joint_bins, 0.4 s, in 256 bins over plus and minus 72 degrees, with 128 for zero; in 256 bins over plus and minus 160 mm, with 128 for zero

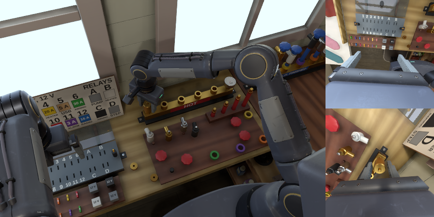R joints -17 64 23 67 -42 70 -77, 536 57 77, 0 -1 -100, 79 62 0, 43. L joints 1 -5 -8 102 -21 80 -6, 337 350 278, 0 0 -100, 0 -100 0, 110. Torso joints 496. Base. Camera 38 193 884, 49 -19 -85, -35 -94 1

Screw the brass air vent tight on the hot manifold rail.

133 130 138 129 120 131 70 99 128 128 128 128 128 128 128 255 128 128 128 128
